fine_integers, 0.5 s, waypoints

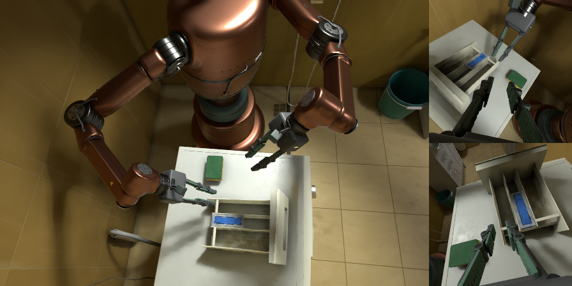R 518 -470 981, 50 48 -72, 69 -72 -1, 27. L 559 -297 1116, -22 -58 -79, -93 36 0, 34. Camera 763 -518 1954, -36 18 -91, 65 75 -11
51780,-46970,98129,-24869,-9956,-9969,2703,55874,-29748,111636,14471,-21025,5015,3428

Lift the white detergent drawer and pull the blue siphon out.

51793,-46939,98149,-24881,-9956,-9998,2704,55424,-32024,110784,14504,-21491,4622,3429
